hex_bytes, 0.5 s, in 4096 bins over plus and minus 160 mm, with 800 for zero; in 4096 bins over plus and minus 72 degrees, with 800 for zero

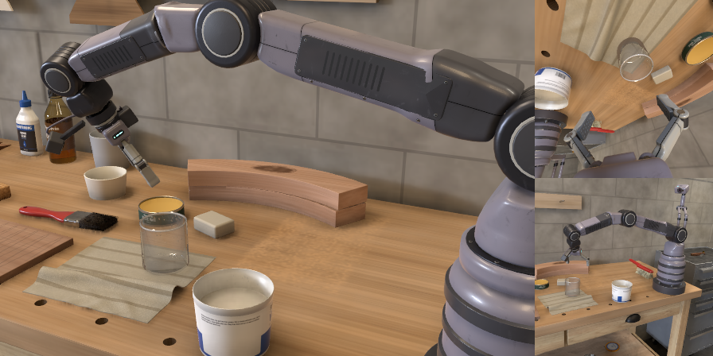R -189 324 914, 45 86 22, -43 -1 90, 92. Camera 512, 0 34 94, 100 0 0

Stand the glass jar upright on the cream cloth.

done
